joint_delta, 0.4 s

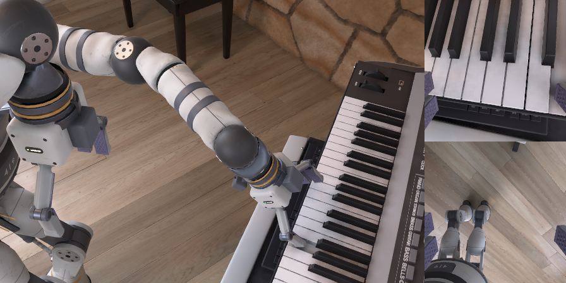R joints 170 37 81 87 -48 -114 56, 360 -187 392, 0 0 -100, 0 -100 0, 120. L joints 129 -10 64 38 86 62 -137, 685 4 142, 60 10 -79, -11 -97 -21, 120. Torso joints 344. Camera 591 -496 848, -12 67 -73, 99 17 0

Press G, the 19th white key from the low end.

L561504533493531555458500
